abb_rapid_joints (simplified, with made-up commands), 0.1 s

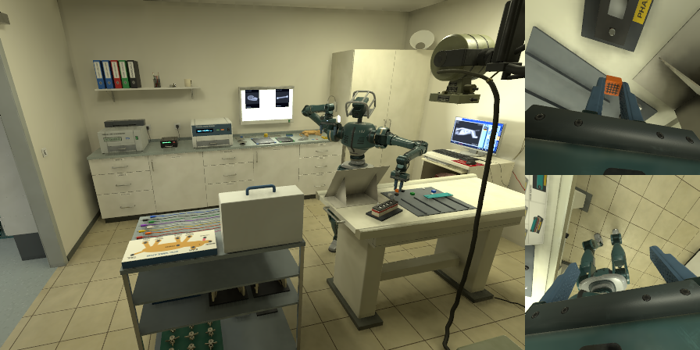R joints 143 42 -102 112 -45 98 -111, 319 -149 430, 0 0 -100, 0 -100 0, 110. L joints 82 72 -89 85 89 -84 -1, 455 473 131, -1 -1 -100, -22 -97 1, 23. Torso joints 463. Base. Camera 2399 878 876, -72 -60 -34, -64 77 -1
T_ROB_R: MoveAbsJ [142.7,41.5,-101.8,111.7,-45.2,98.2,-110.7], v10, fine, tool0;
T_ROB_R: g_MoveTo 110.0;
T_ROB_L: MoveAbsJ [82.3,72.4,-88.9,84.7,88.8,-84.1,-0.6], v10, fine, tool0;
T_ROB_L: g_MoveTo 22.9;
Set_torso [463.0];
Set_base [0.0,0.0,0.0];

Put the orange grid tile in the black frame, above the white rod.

T_ROB_R: MoveAbsJ [142.7,41.5,-101.8,111.6,-45.1,98.4,-110.7], v10, fine, tool0;
T_ROB_L: MoveAbsJ [85.7,62.2,-90.4,71.0,89.3,-85.7,-5.6], v600, fine, tool0;
T_ROB_L: g_MoveTo 15.0;
Set_torso [462.0];
Set_base [0.0,0.1,0.0];
